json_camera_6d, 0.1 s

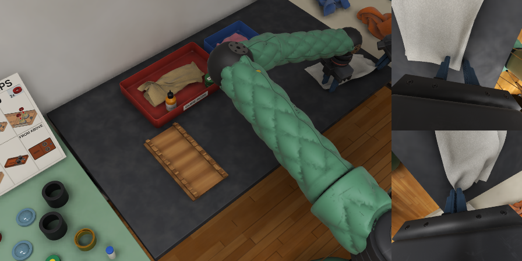R 685 -242 1496, -16 41 90, -41 -86 32, 3. L 480 -165 1453, -1 57 82, 43 74 -51, 32. Base. Camera 1091, 0 -59 -81
{"right": {"position": [0.685, -0.242, 1.496], "rotation": [-0.897, 0.318, -0.306, -0.411, -0.856, 0.315], "gripper": 0.003}, "left": {"position": [0.480, -0.165, 1.453], "rotation": [0.903, -0.344, 0.258, 0.430, 0.743, -0.514], "gripper": 0.032}, "base": [0.000, 0.000, 0.000]}

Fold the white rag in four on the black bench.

{"right": {"position": [0.684, -0.242, 1.496], "rotation": [-0.897, 0.318, -0.306, -0.410, -0.856, 0.315], "gripper": 0.003}, "left": {"position": [0.478, -0.167, 1.455], "rotation": [0.903, -0.345, 0.256, 0.430, 0.744, -0.512], "gripper": 0.026}, "base": [0.000, 0.000, 0.000]}
